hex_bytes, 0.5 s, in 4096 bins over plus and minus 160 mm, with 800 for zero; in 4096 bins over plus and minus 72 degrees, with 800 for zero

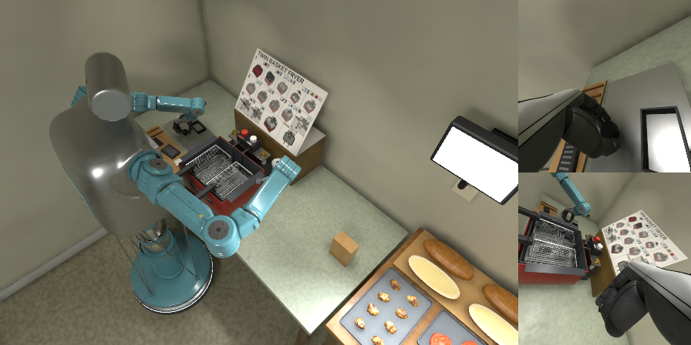R 59 1007 756, 0 100 0, -3 0 100, 0, tips 21 44 81, 17 48 124, 6 44 75. L -403 1297 1310, 0 100 0, 99 0 -17, 31, tips 15 -24 124, 21 -70 125, 4 -69 125. Base. Camera 2139, -1 78 62, 100 1 0

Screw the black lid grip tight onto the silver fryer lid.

800800800800800800FFF8008008008008008008008008008018098068037FDCDEE458306637577F38F67A780B87F7C6800800800
